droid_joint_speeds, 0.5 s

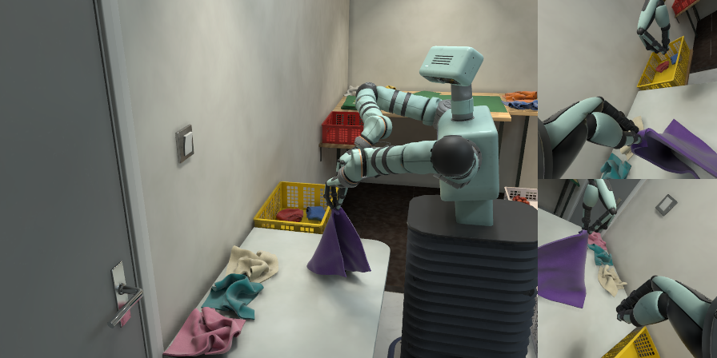R joints 105 36 -80 125 80 -88 113, 389 71 369, 8 5 -100, 84 53 10, 0, tips 11 36 104, 18 42 106, 3 42 105. L joints 33 115 -30 138 98 -33 30, 390 275 367, 8 -6 -99, -83 54 -10, 0, tips 15 -30 106, 19 -42 106, 3 -40 104. Torso joints 237. Base. Camera 143 1666 997, 29 -89 -36, -96 -29 -3

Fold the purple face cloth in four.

[0.03, 0.03, 0.03, 0.00, 0.05, 0.01, -0.03, 1.00, 0.000, 0.000, 0.000, 0.000, 0.000, 0.000, 0.000, 0.000, 0.000, 0.03, -0.01, 0.05, -0.01, 0.07, -0.08, 0.04, 1.00, 0.000, 0.000, 0.000, 0.000, 0.000, 0.000, 0.000, 0.000, 0.000, 0.000, 0.000, 0.000, 0.000]
